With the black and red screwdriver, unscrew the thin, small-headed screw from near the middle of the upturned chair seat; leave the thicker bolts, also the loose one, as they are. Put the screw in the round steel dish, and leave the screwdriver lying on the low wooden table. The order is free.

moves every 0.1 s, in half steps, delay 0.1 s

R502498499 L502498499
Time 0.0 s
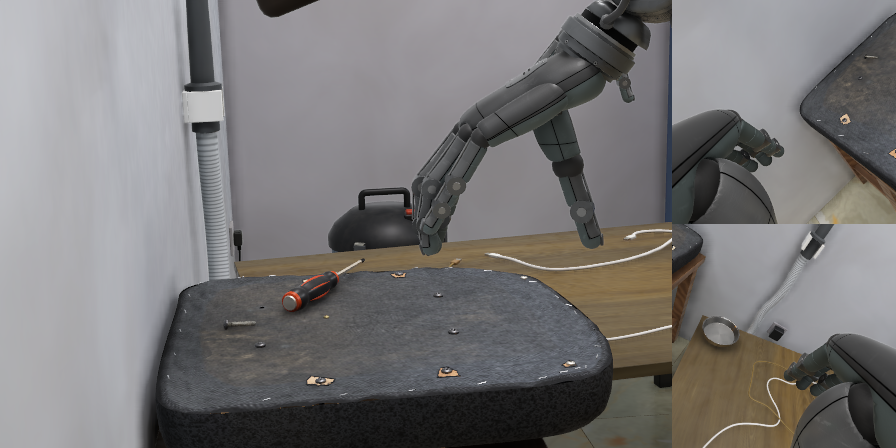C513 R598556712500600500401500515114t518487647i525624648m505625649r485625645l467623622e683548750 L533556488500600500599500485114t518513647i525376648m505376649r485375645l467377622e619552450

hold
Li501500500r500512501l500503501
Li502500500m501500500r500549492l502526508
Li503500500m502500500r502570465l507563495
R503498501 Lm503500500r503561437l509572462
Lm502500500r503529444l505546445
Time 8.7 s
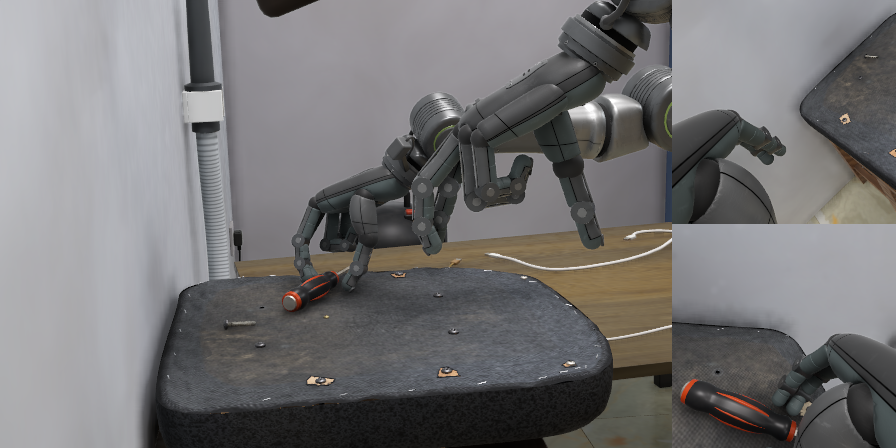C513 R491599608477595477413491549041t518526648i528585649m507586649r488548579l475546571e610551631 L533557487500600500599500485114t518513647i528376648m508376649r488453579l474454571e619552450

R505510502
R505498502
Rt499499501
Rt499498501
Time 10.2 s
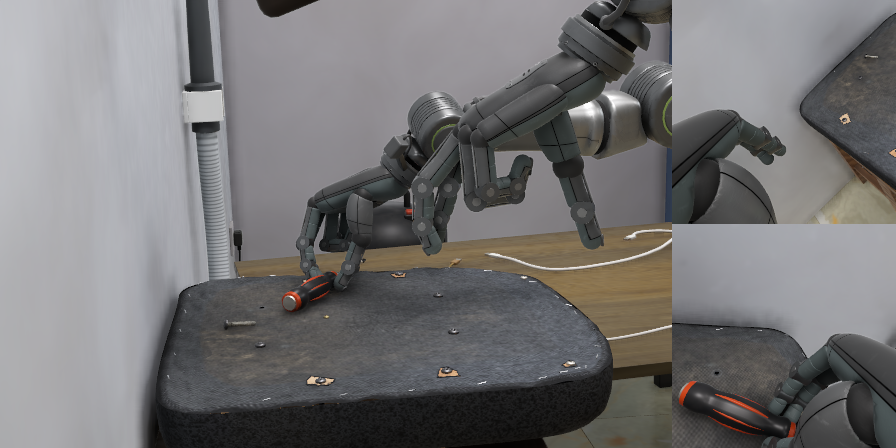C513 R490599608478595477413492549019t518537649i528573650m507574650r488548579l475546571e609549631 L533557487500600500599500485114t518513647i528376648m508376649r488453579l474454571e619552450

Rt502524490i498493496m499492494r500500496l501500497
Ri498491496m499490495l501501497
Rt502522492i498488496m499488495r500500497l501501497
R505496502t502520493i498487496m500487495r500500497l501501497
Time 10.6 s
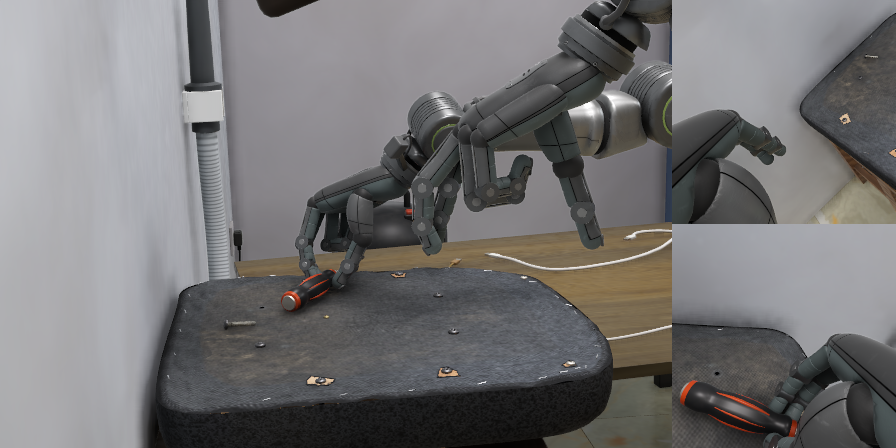C513 R490599608478595477413492549017t518540647i528575649m507575649r488548575l475547568e609549631 L533557487500600500599500485114t518513647i528376648m508376649r488453579l474454571e619552450

Rt502519494m500488495r500500497l500501497
Rt501513497i499491498m500491497r500501497l500501497
R505494502t501514496r500501497 Lt500499500i500503501m500501500
R505472502r500501497l500501497 L499494518t500496501i500507501m500504500
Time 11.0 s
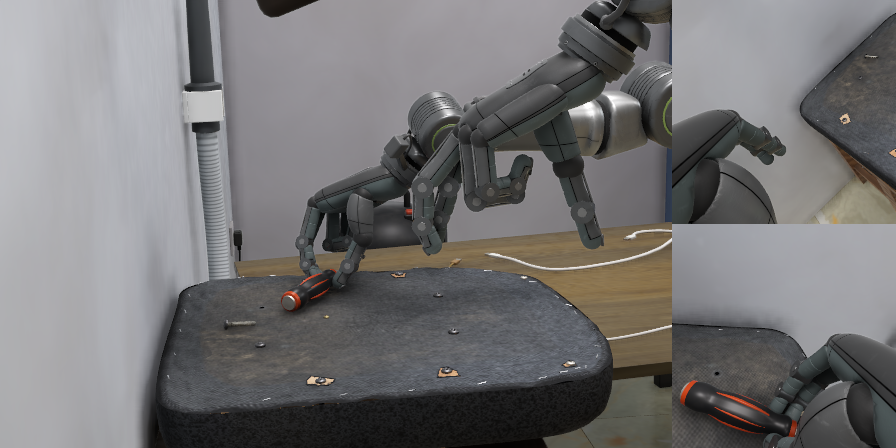C513 R490599608478595477413492549017t518539647i528574649m507574649r488548571l475548564e609550631 L533557487500600500599500485114t518513647i528376648m508376649r488453579l474454571e619552450

R505444502r500501497 L492490540498500501500t500493501i500510501m500508500
R506406504496498501500 L484484567497498503500t500490501i500511500m500510500
R510382504489498504500 L477478587495498504500t500489500i500510499m500511500
R516388507474496510500t502518494i499492497m500491496r499502499l500501499 L475478594495498504500t500489500i500510500m500511500
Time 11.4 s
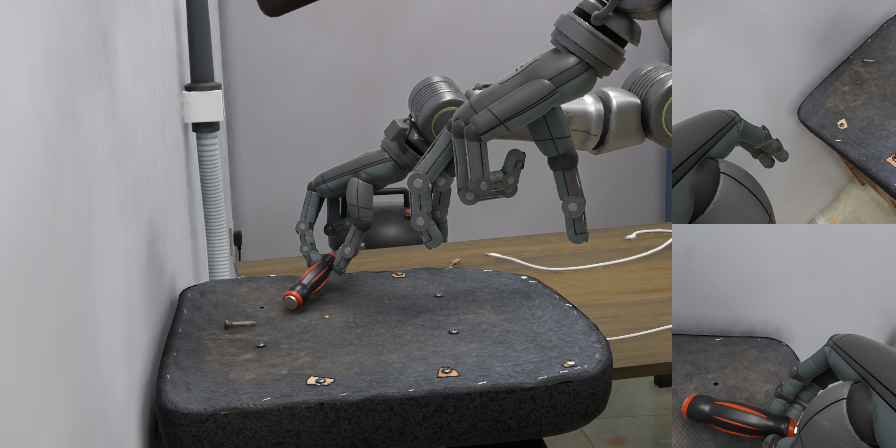C513 R491592608478595476413492549016t518539648i528573649m507573649r489549568l474549562e609550632 L531556493500600500599500485103t518506648i528387650m508383649r488453579l474454571e615554455

R523414508461494516500t502520493i499491497 L477478593494498502500t500489500i500510500m500511500
R529444512450492520500t502522492i498489496m499490495 L478480589494498502500t500489500i500510500m500511500
R533462513441490524500m499490496r500501499 L477480593495498504500t500489500i500511500m500511500
R535474512432490525500 L475478598495498504500t500490500i500511500m500511500
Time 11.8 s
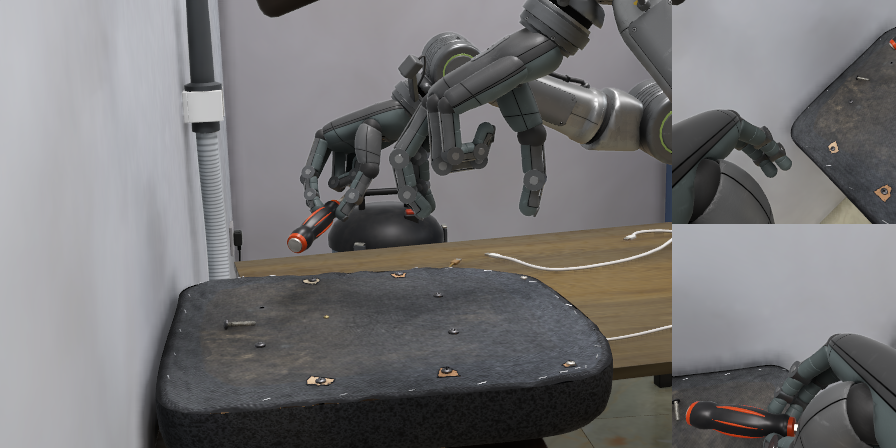C513 R493575608471586458413494548015t518540647i528572649m508572649r488551567l474550561e612558639 L527552508498600497599501487076t518492648i528400649m507397649r488453579l474454571e604557473

R535480512429490527500 L474478601495498504500t500490500i500505500m500511500
R535482512429490527500 L473476604495498504500t500492500i500505500m500505500
R534484510429488528500 L475478603495498504500t500498500m500504500
R533484508431488528500 L474478601495498504500t500497500
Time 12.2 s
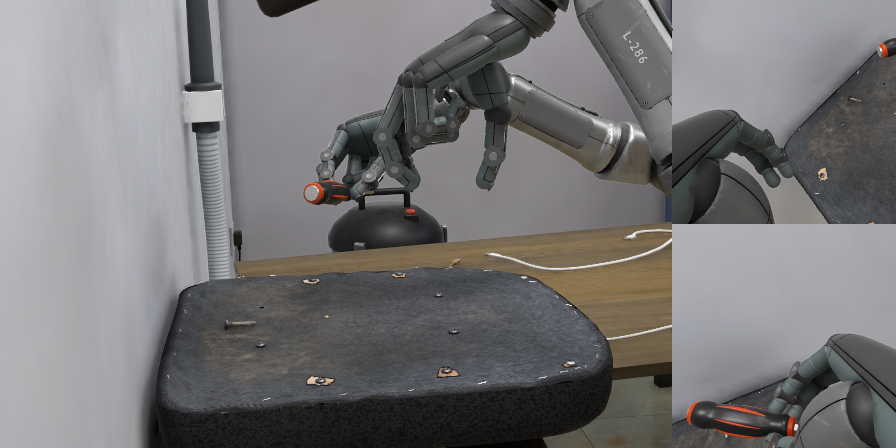C513 R498570608463558428411499545015t518540647i528573649m507572649r488551566l474550561e620574649 L522549525496600494599503488053t518480648i528409649m507410649r488453579l474454571e596559493

R532486509433490527500 L476478596495498504500t500497499i500502499m500503499r500500499
R529486508436492524500 L476480591495498504500t500499500i501500500m500501500
R526488507442494521500 L481482581495498504500t500499500
R521490504449494518500 L482484572i500499500
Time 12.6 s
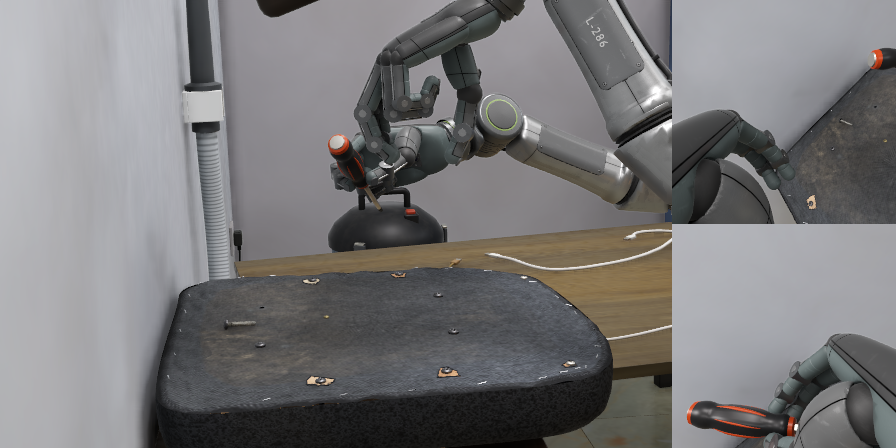C513 R503566608462520410408501539015t518540647i528573649m507572649r488551566l474550561e629585654 L517546542495599492599504489047t518477648i528412649m507412649r488453579l474454571e591557512

R519490503455494516500 L483484565497498503500
R518490501459494516500 L483484569497498503500
R518492501461494516500 L481482577497498503500
R516492502465496514500 L479482586495498504500
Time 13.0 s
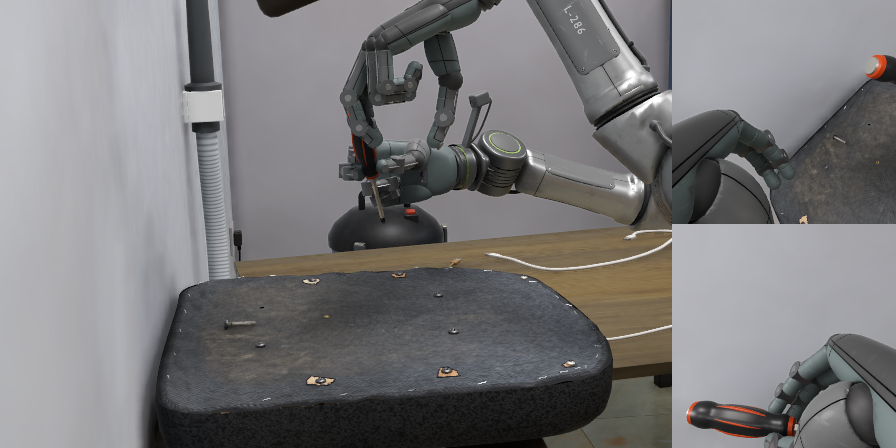C513 R506563608465489407406501535015t518540647i528573649m507572649r488551566l474550561e633589654 L513543554493599489599506490048t518477648i528411649m507412649r488453578l474454571e589554526

R513492501471496509500 L475480594495498504500
R511492500481498506500 L476482600495498504500
L479484603495498504500
R504494500494500502500 L484490606
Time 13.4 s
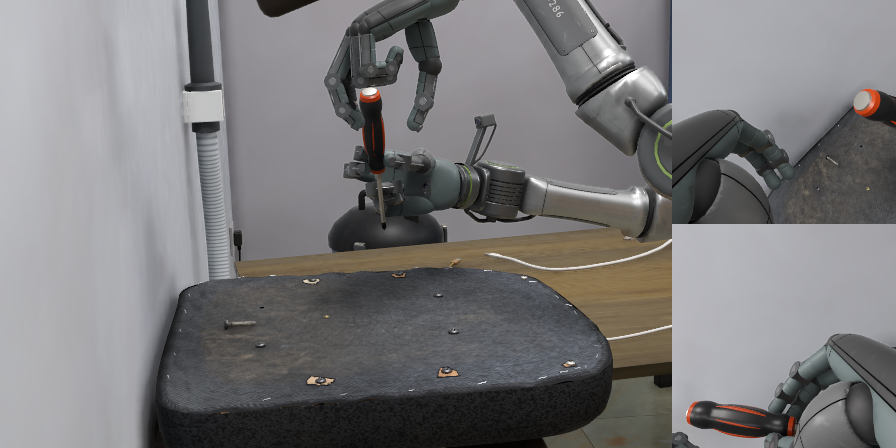C513 R509562608469471410405501533015t518540647i528573649m507572649r488551566l474550561e634590652 L509541570492599487599507491048t518477648i528411649m507412649r488453578l474454571e588548541

L491500605497500503500
L497512605
L504524602499500503500
L509530593
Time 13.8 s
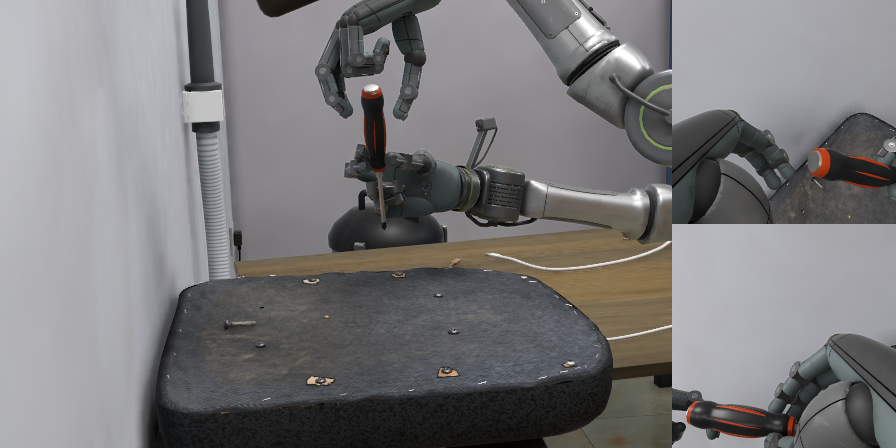C513 R509561609469468410405501533015t518540647i528573649m507572649r488551566l474550561e634590652 L506541588492598484599507492048t518477648i528411649m507412649r488453578l474454571e590543556

L512532579
R504496499 L511526560
L508518542501500502500
L508510525
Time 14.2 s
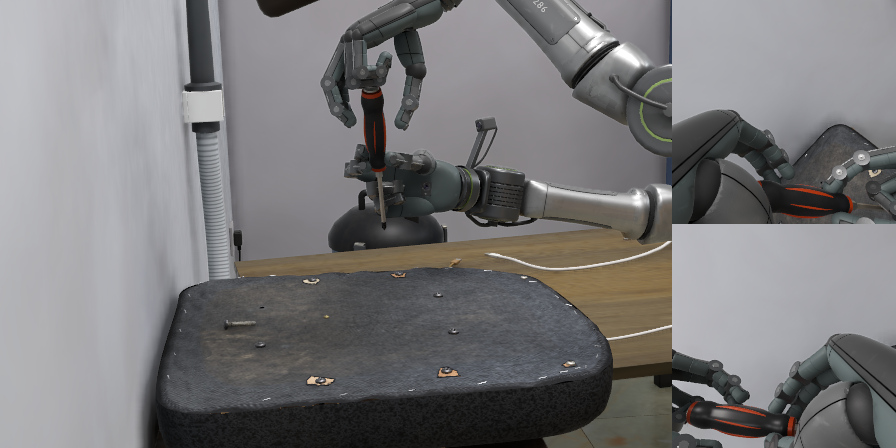C513 R509561609469468410405501533014t518540647i528573649m507572649r488551566l474550561e634590652 L508546603491598484599508492048t518477648i528411649m507412649r488453578l474454571e595542566

Rt503520493 Lr500500501
L504506505
Lr500499502
hold
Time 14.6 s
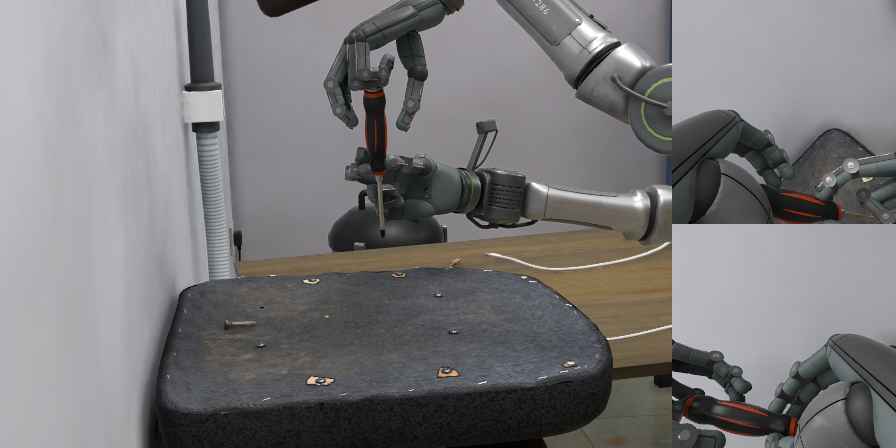C513 R509562609468468411406501533015t517540647i528573649m507573649r488551566l474550561e635591652 L508547606490598484599509492048t518477648i528411649m507412649r488452577l474454571e596542568

hold
Lt500497500i500502500m500503500r500500501
Lt500493500i500506500m500507500
Lt500490500i500509500m500510500
Lt500489500i500511500m500511500
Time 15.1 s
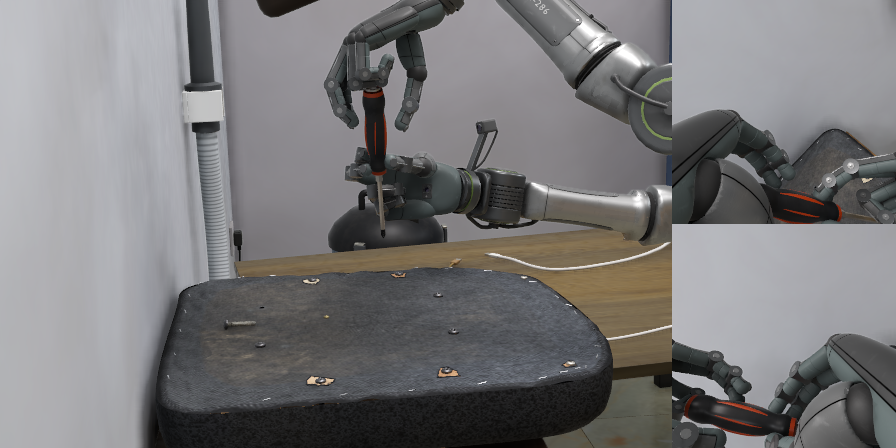C513 R509562609468468411406501533015t518540647i528573649m507573649r488551566l474550561e635591652 L508547606490598484599509492043t518474648i528414649m507414649r488452577l474454571e596542568

Lt500489500i500511500m500511500
Lt500497500i500504501m500501500
Lt500499499i500498500m500501498r500500501l501500499
Lt500496497i499498499m500503497r500500497l501499497
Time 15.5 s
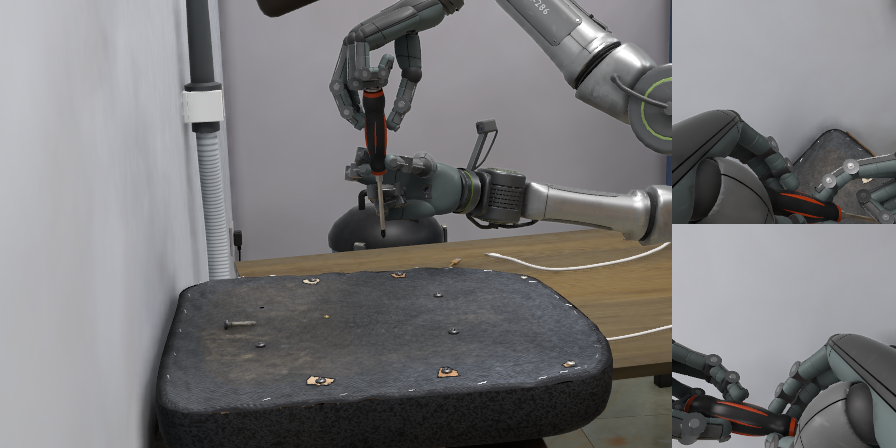C513 R509562609468468411406501533015t518540647i528573649m507573649r488551566l474550561e635591652 L508547606490598484599509492023t518465649i528426649m507422650r488452577l474454571e596542568

Lt500493497i499500498m500505497
Lm500505498r500500497l501500497
Lt500491498i500503500m500506499r500500497l501500497
Rm500489495 Lr500499497
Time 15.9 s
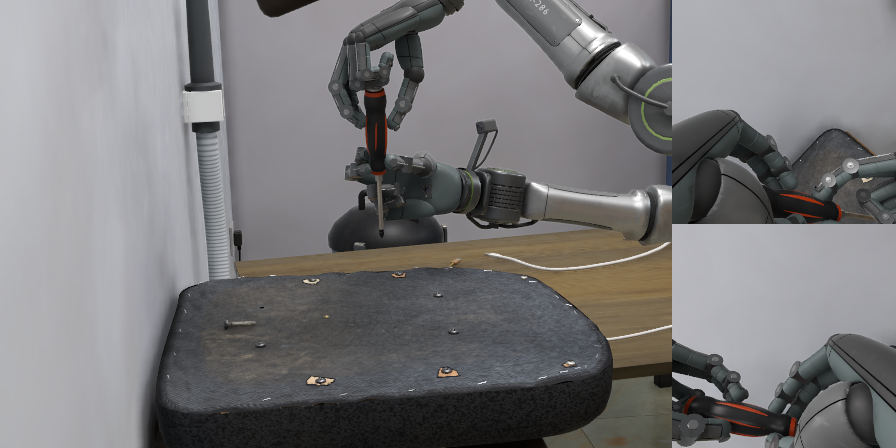C513 R509562609468468411406501533015t517540647i528573649m507573649r488551566l474550561e635591652 L508547606490598484599509492024t518465647i527424648m508423648r488452574l475453568e596542568

Lm500505499r500499497l500499497
Lr500499497l500500497
Lt501491498r499499497l500499497
Lr499499497l500499497
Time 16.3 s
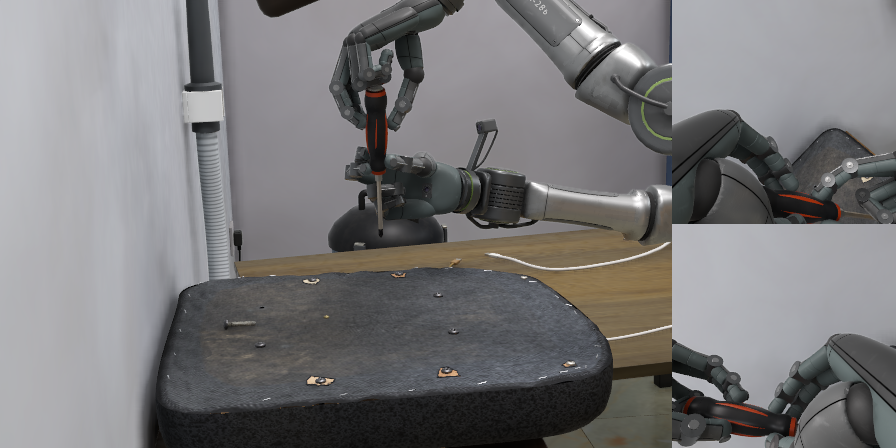C513 R509562609468468411406501533015t517540647i528573648m507573649r488551566l474550561e635591652 L508547606490598484599509492022t518465647i527426648m508424649r489450570l475452564e596542568

Lt500495499m500503499r500500499l500500499
Lt500499500m500501500r501501501l500501501
Lt500501500i500499500m500499500l500500502
Lr500500502l500500502
Lt500501500i500498500m500499500
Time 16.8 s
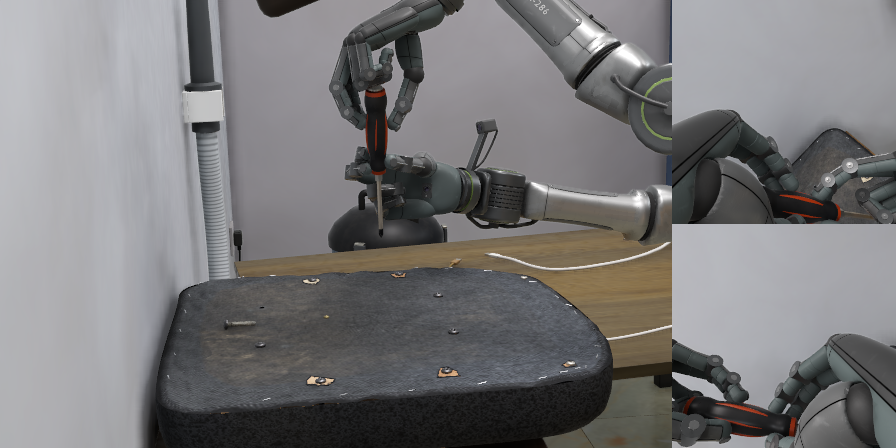C513 R509562609468468411406501533015t517540647i528573648m507573649r488551566l474550561e635591652 L508547606490598484599509492023t518466647i527426648m508423649r489450569l474452563e596542568

Lt500501500i500498500m500499500
Lt500505500i500495500m500495500l501500500
Lt500506500i500493500m500494499r500501503l501501503
Li501494501m500495500r499500505l501502503
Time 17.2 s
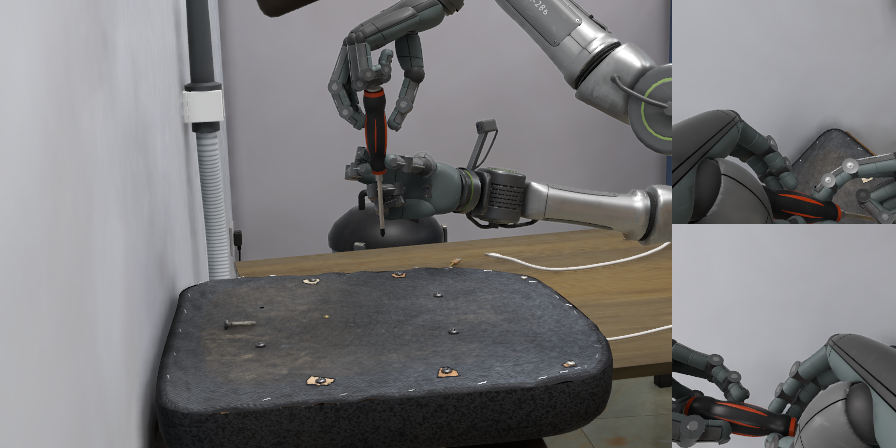C513 R509562609468468411406501533015t517540647i528573648m507573649r488551566l474550561e635591652 L508547606490598484599509492028t518467647i527424648m508420649r489450570l474452564e596542568

Li501496501m500498500r499500506l501502503
R501490493499498503500 Lr499501505l500500502
R503490490491498504500 Lt500500501i500499500r499501506l500500502
R502492488481500506500 Lr500501506l500500502
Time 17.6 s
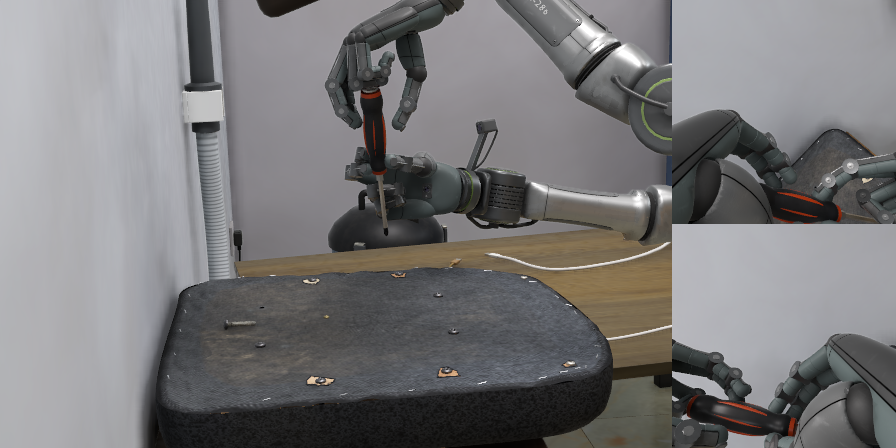C513 R509562609469468411406501533015t518540647i528573649m507572649r488551566l474550561e635591652 L508547606490598484599509492038t518472647i528417649m508416649r488450575l475454568e596542568

R503494486472500505500 Lr500501507l500500502
R500494485468500506500 Lr500501507
R500492485470500506500t504519494i498488496m500489495 Lr500501506l500499501
R500490489476500505500
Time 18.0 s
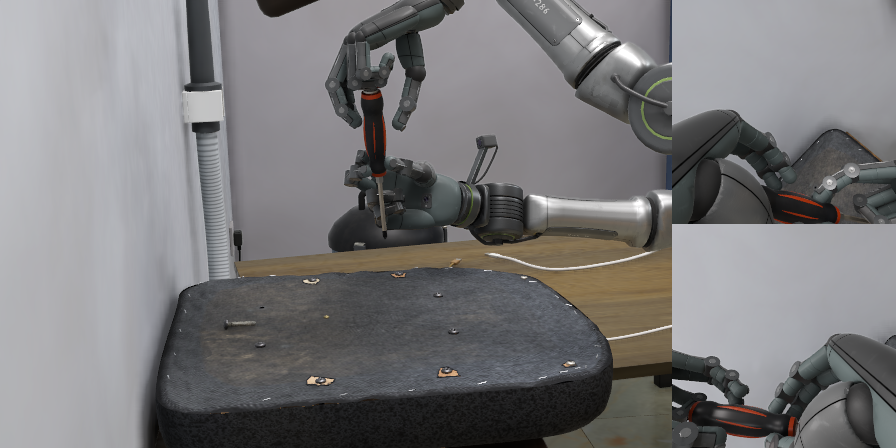C513 R509563608469456416405504532014t517540647i528573648m507572648r488551566l474550561e634590649 L508546607490598484599509492038t518472648i528417649m508416649r488452579l474454570e596542568

R501490493483500505500 L503508497
R502490495486500503500t506521493 Lr500500503
hold
Lr501500502l501500500
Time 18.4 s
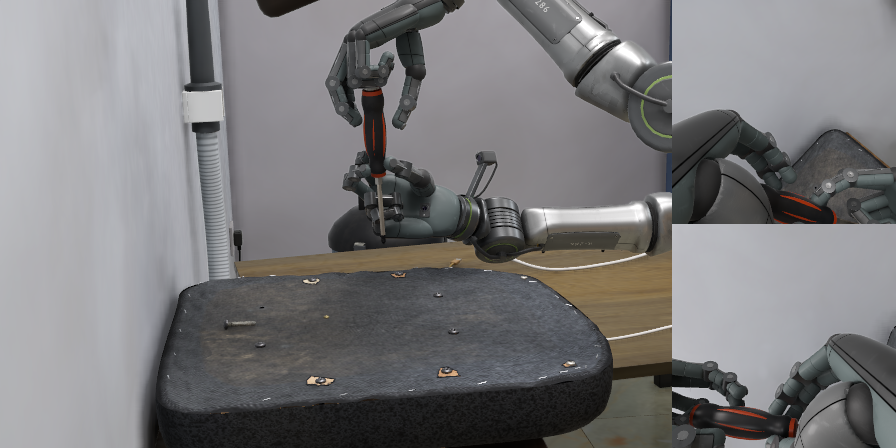C513 R508562607470445422405505532015t516539647i527572648m507572648r488551566l474550560e633589646 L508546607490598484599509492038t518472648i528417649m508416649r488453581l474453571e596542569

hold
hold
Lr500500501
Lt500496500i500503500m500503500r499499499
Lt500493500i500506500m500506500
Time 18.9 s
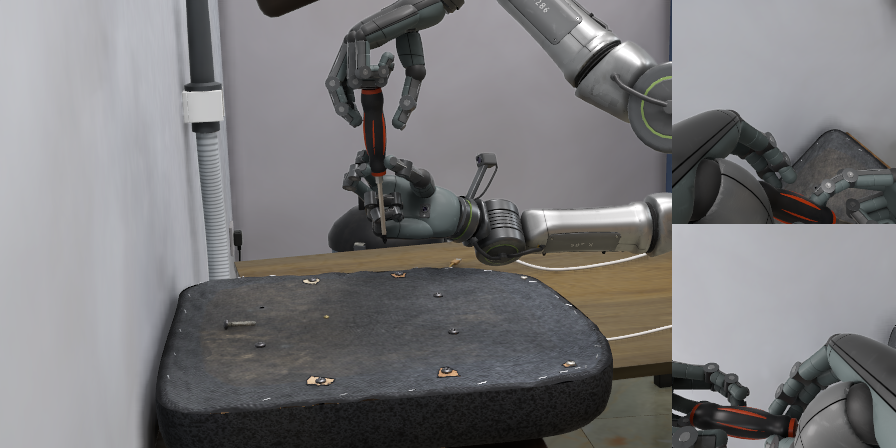C513 R508562607471444422405505532015t517539647i527572648m507571648r488551566l474550560e633589646 L508546607490598484599509492038t518472648i528417649m508416649r489453580l475453571e596542569

Lt500490500i500509500m500509500r500499499
Lt500495500i500510500m500511500
Lt500495500i500505500m500499500r500500501
Rt507522493i499490497m499491497 Lt500499500i500501500m500502499
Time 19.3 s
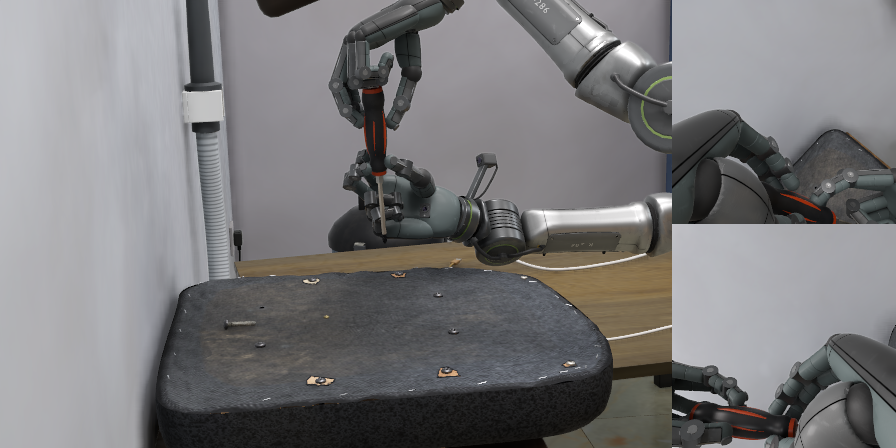C513 R509562607471444422405505532015t517539647i527571648m507571648r488551566l474550560e633589646 L508546607490598484599509492022t518464648i528427649m508422650r489452577l475453571e596542568

Lt500495498i500500499m500504498r500500501
Lt501492498i499502499m500507498r500500497l500500497
Lt501490497i499504499m500508498l501500497
Lr500500497
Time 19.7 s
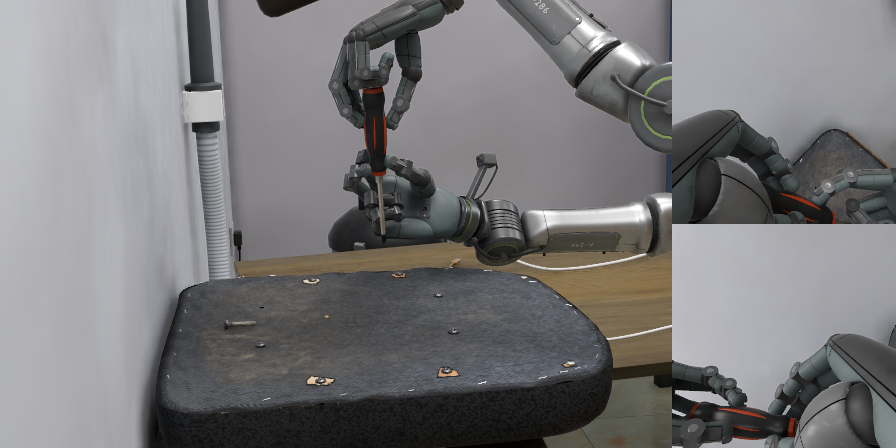C513 R509562607471444422405505532015t517539647i527572648m506571648r488551566l474550561e633589646 L508546607490598484599509492020t518462648i528428649m508422649r488452575l475453569e596542568

Lt500490497r500500497l501499497
Lr500500497
Lr500499497l500500497
Lr500499497l500500497
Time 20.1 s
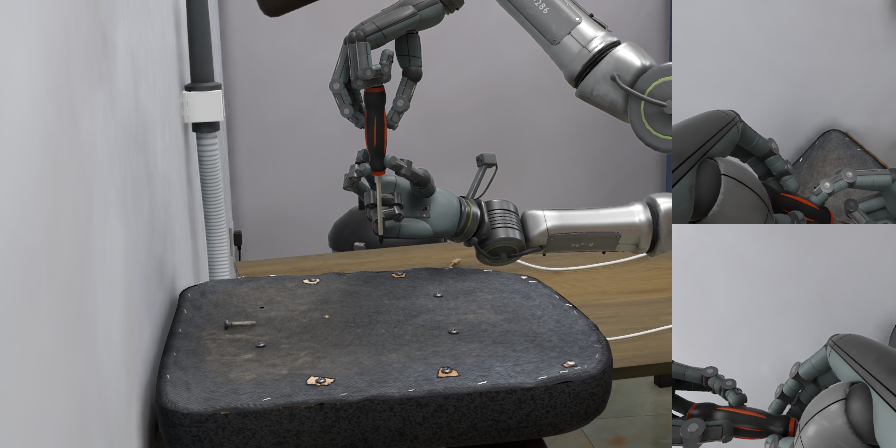C513 R508562607471444423405505532015t517539647i527572649m506572649r488551566l474550561e633589646 L508546607490598484599509492019t519462648i528428649m508422649r489452572l475452566e596542568

hold
Lr499499497l500499497
R504496499 Lt499495499i500501500m500504499r500500499l500500499
R504500499 Lt500499500i500501500m500501500r500500501l500500501
R502504499 Lt500501500i500499500m500499500
R502508499
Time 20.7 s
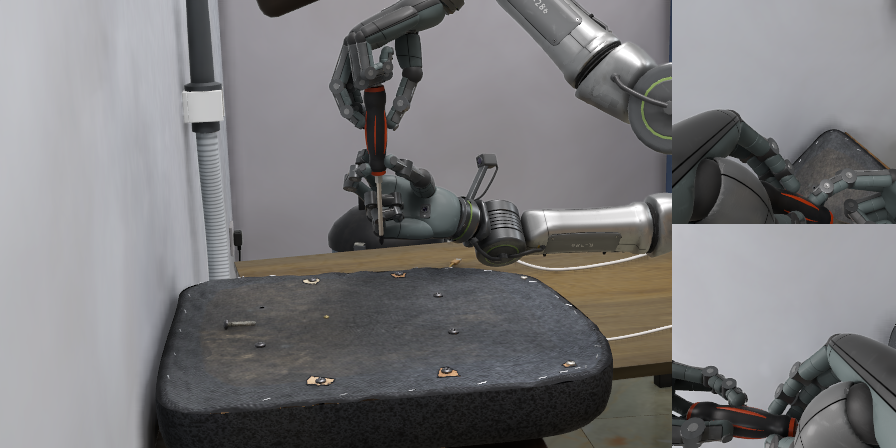C513 R509562607471444423405505532015t517539647i527572649m506572649r488551566l474550561e633589646 L508547607490598484599509492020t519463648i528428649m508422650r489451569l474452563e596542568

R503508501497500499500 Lt500501500i500499500m500499500
R503508503489500500500 Lt500502500i500499500
R502504506485500500500 Lt500505500i500495500m500496500
R501492504 Lt499510500i500489500m500492499r500500502l500500502
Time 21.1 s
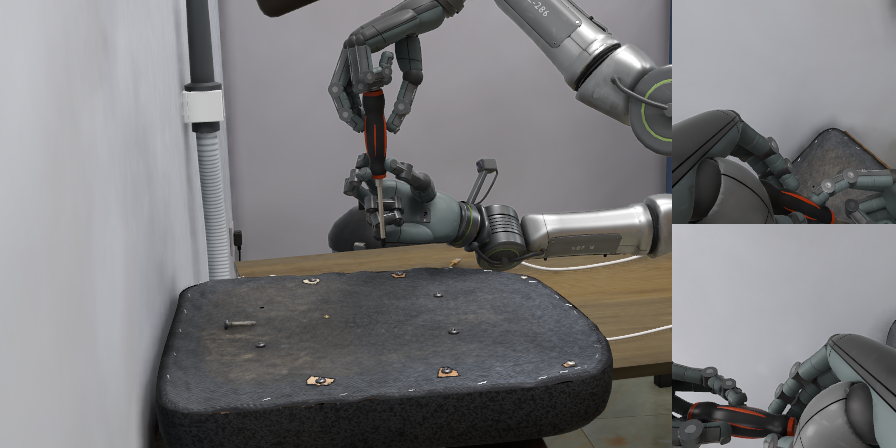C513 R509564607471442424405506532015t518539648i527572649m506571649r488551566l474550560e633588646 L508548607490598484599508492023t519464648i528426649m508420650r489450570l474452564e596543568

R503484501 Lt499508500i499489499m500494499r500500504
R503484497 Li499491499m500498499r500500504
R503490492t502521493i498487496 Li500497500m500502500r499500504l500500502
Li500502500
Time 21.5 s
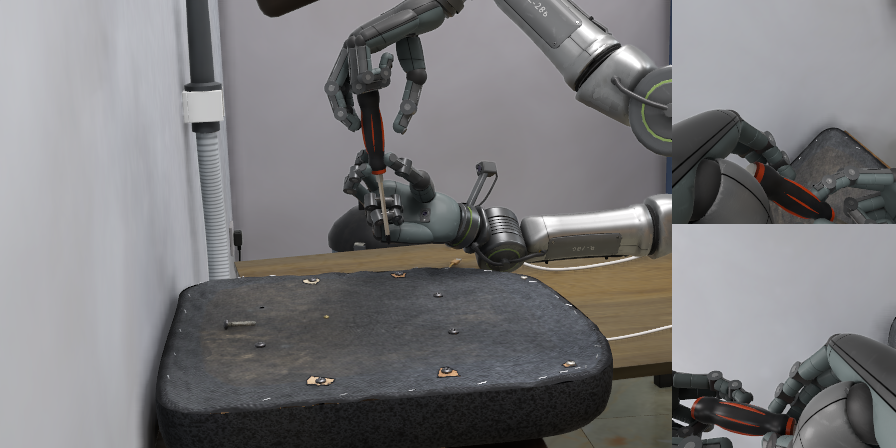C513 R508562608471438427405507532014t520540648i528573649m506571649r488551566l474550560e632588645 L508548606490598484599508492042t518473648i528414649m508414649r489451573l474452566e596543568

Lr500500502l500500502
Li500503500r500500502l500500502
hold
Lr500501501l501500502
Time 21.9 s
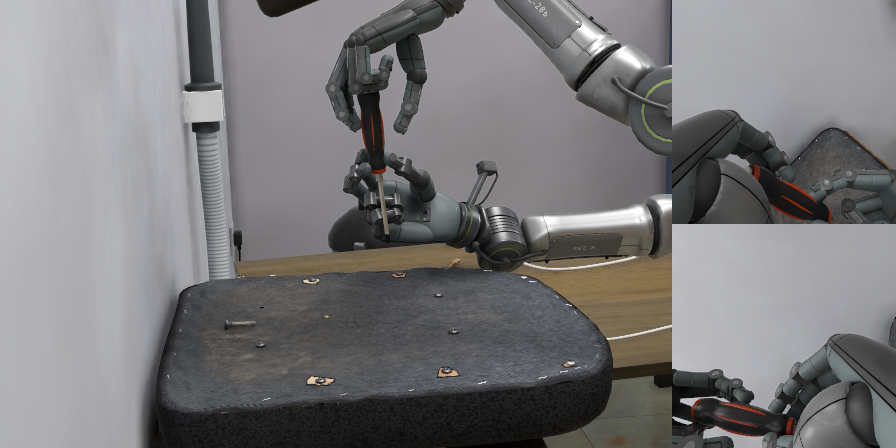C513 R508562607471438427405507532014t520540648i527573649m506571649r488551566l474550560e632588644 L508548606490598484599508492040t518473648i528416649m508416649r488451577l474452569e596543568

Rt501520493i499487495 Lr500501501
hold
R501496497 L504496499r500501501l500501501
hold
L504496499
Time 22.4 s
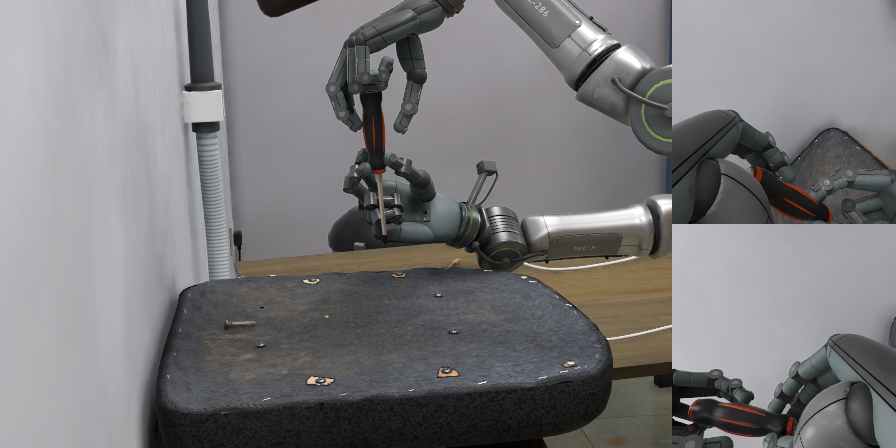C513 R508562607471438427405507532014t519540648i528572649m507571649r488551566l474550560e632588644 L508547606490598484599508492040t518473648i528416649m508416649r488452578l474453570e596543568

hold
Ll501500500
hold
Lt500499500m500501500
Lt500496500i500503500m500505500
Lt500492500i500507500m500508500
Lt500490500i500510500m500510500
Lt500489500i500511500m499500500
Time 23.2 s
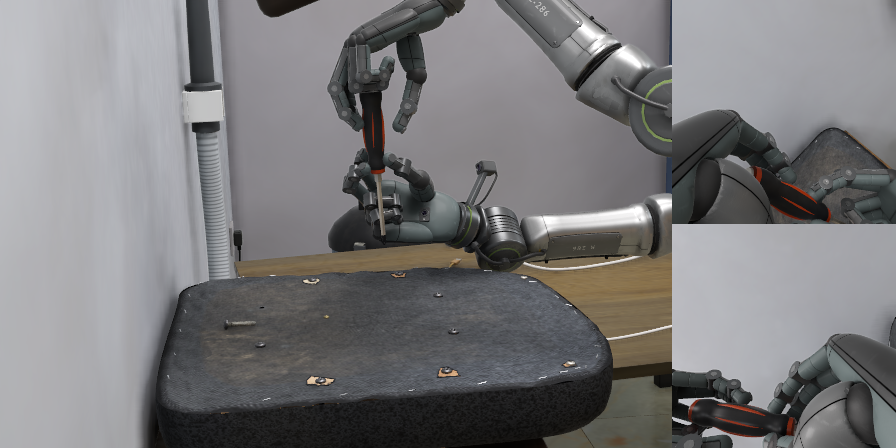C513 R508562607471438427405507532014t519540648i528572649m507571649r488551566l474550560e632588644 L508547606490598484599508492033t518470648i528419649m508419649r488452579l475453571e596543568

Lt500500499i500498500m500500499r500500499
Lt500498498i500498499m500501498r500500497l500500498
Lr500500496l501500497
Lt500498500i500502500m500504500
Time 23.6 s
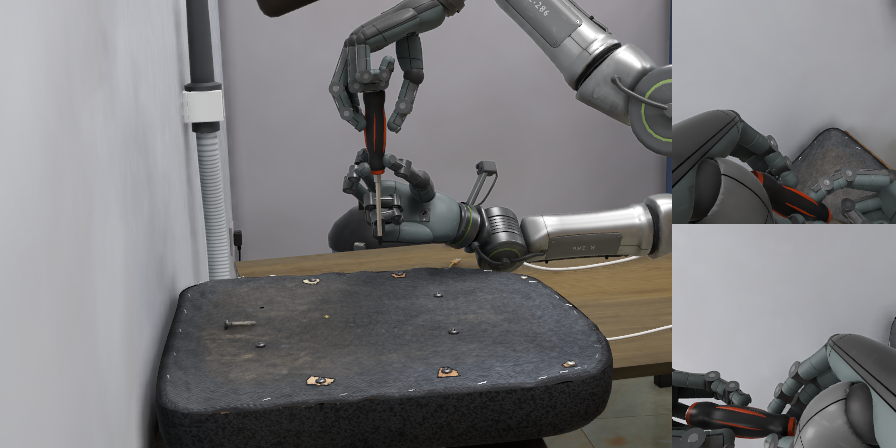C513 R508562607471438427405507532014t518540647i528572649m507572649r488551566l474550560e632588644 L508547606490598484599508492026t518465647i528422649m508422649r488452578l475453570e596543568

Lt500498500r500500496l501499497
Lt500497500l500500497
Lt500495499i499502499m500504499r500500497l500500497
Lr500499497l500499497
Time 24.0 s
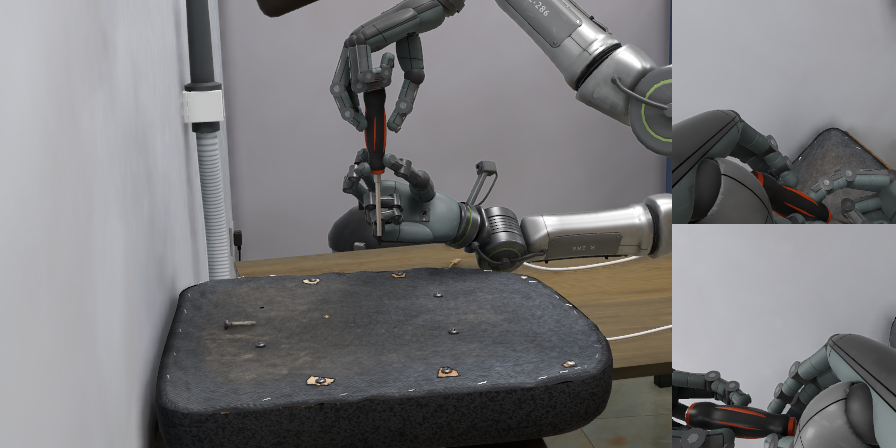C513 R508562607471438427405507532014t518540647i528572648m507572649r488551566l474550560e632588644 L508547606490598484599508492024t518465647i528422649m508423649r488452573l475453566e596543568

Lt500494499i500503499m500505498r500499497
Rt502516495i498491497m500492496 Lr500499497l500499498
Rt501506499i499497499m500497499 Ll500499498
Rt500499500i500501500m500501500 Lr500499498l500499498
hold
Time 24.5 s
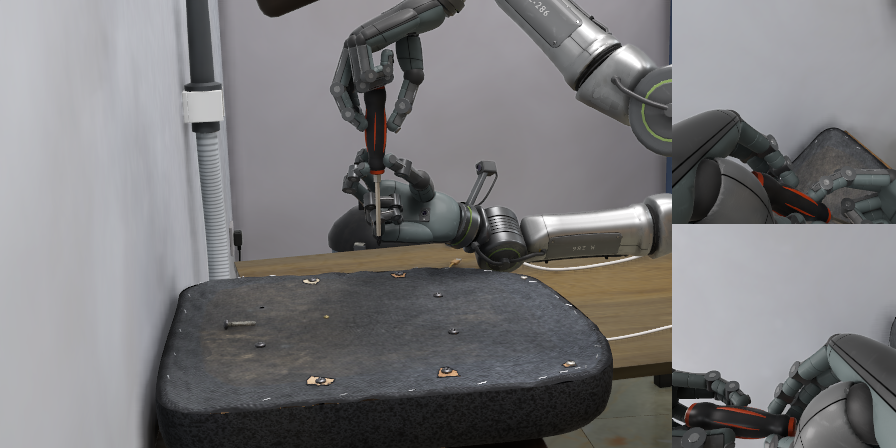C513 R508562607471438427405507532016t517539648i528572649m507572649r488551566l474550560e632588644 L508547606490598484599508492023t518464648i529423649m508423649r488452569l474451562e596543568

Ri500501500 Lt501493499m499505499r499498498l500499499
Rt501500500i500501500m500501500 Lt501492498
Rt501498500i500503500m500502500 Li499503500
Rt501493500i500507500m500508500r500499502l500499502 Lt500492498m500506498r500499499
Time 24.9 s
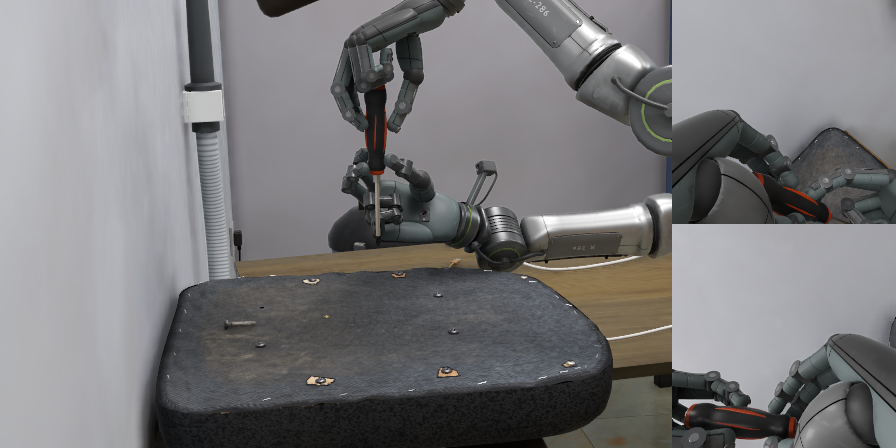C513 R508562607471438427405507532019t517537648i528574649m507574649r488551566l474550560e632588644 L508547606490598484599508492023t518464648i529423649m507424649r488450567l474450561e596543568

Rt501489500i500510500m500511499r500496504l501497506 Lt500492498i499504499
Rt500489500i500510500m501511499r500498507l500498504
Rt500493500m501506500r500499504l501498506 Lt500491498
Rr500500503l501499505 Lm500506498
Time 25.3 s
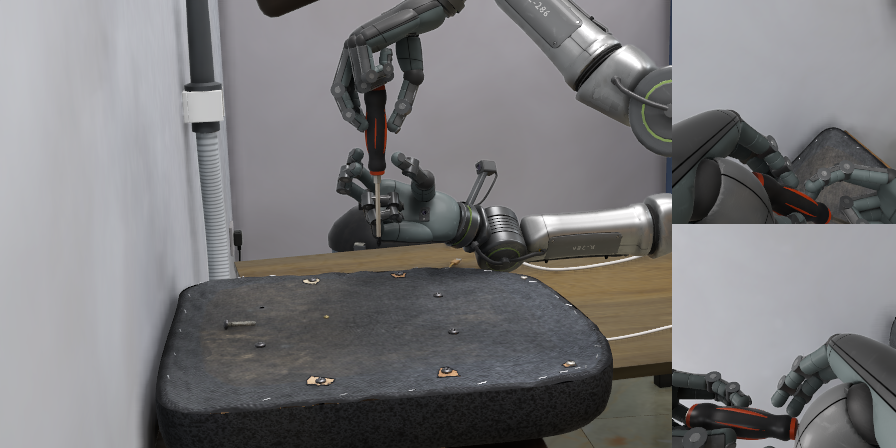C513 R508562607471438427405507532041t518526648i528585649m507585648r488548572l474548565e632588644 L508547606490598484599508492022t518464648i528424649m507424649r488449566l474450561e596543568

Rr500500502
Rr500500502 Lt500490497
Rr500500502l500500502
Rr500500502
R505498502r500500502
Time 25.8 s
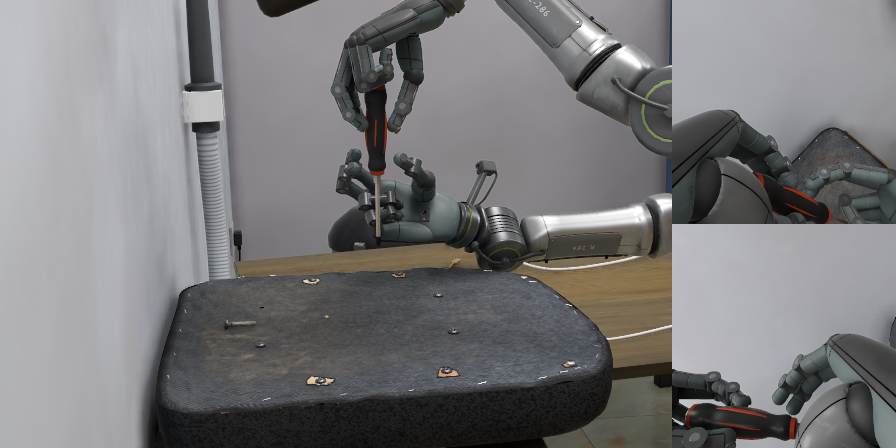C513 R508562607471438427405507532044t518525648i528586649m508586649r488548575l475547570e632588644 L508547606490598484599508492022t518464648i528424649m508424649r488449566l474450561e596543568

R509492518510500498500r500500503
R516488539520500496500
R522484556531500496500
R524484564538498498500
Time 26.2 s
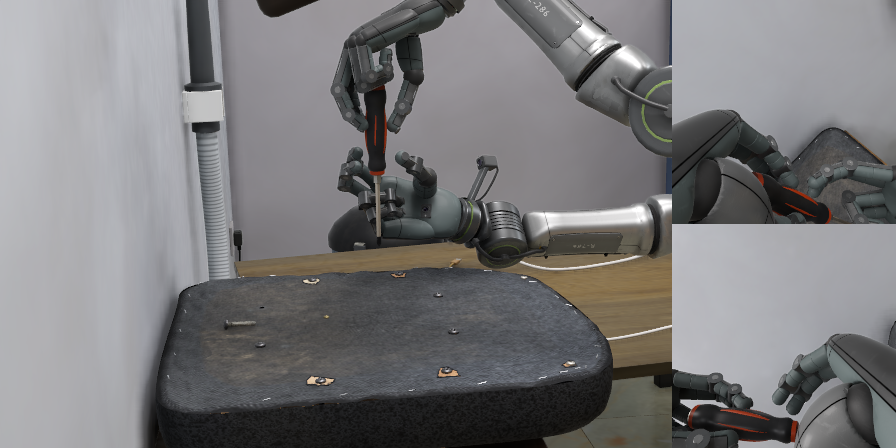C513 R509561609470442424405507532044t518524648i528586649m508586649r488548578l474547571e634590647 L508547606490598484599508492022t518464648i528424649m508424649r488449566l474450561e596543568

R524484564542498498500
R521486556551498503500 L493496483502510499500
R517492547559496508500 L479494463504522499500
R512498536569494515500 L461490436506538498500
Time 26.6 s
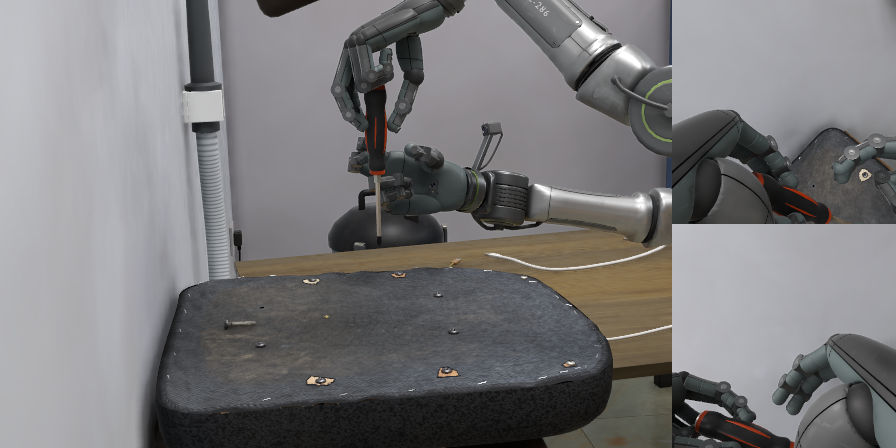C513 R513560620470463412405500532044t518524648i528586649m508586649r488548579l474547571e638593659 L508547606490598485599508491022t518464648i528424649m508424649r488449566l474450561e596543567

R509500527572492518500 L449490417507550497500
R507502523574492522500 L440488405509558496500
R507502519572492523500 L439488402511562496500
R507502519572492523500 L439494402512562497500
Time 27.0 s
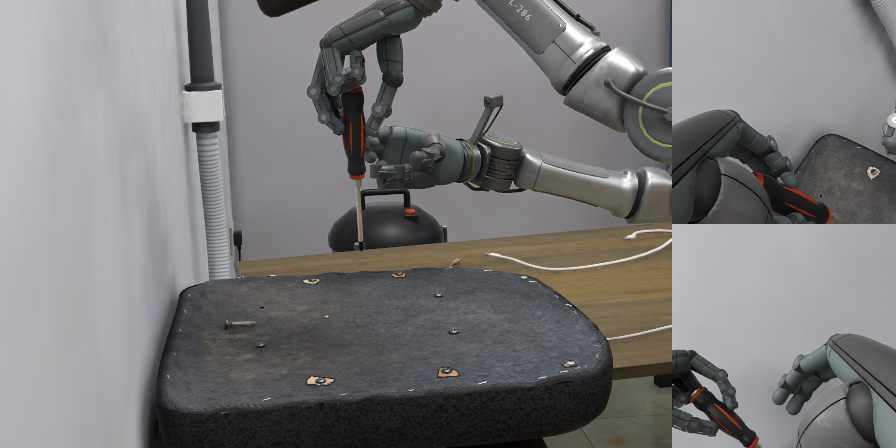C513 R514563625475500403405479524044t518524648i528586649m508586649r488548579l474547571e635589670 L500546594489599490593507465022t518464648i528424649m508424649r488449566l474450561e589542552

R509504516571490521500 L440504404512560497500
R509502516571490521500 L452526424510546498500
R510504515571492521500 L472542451508530499500
R510504515569492522500 L489548478
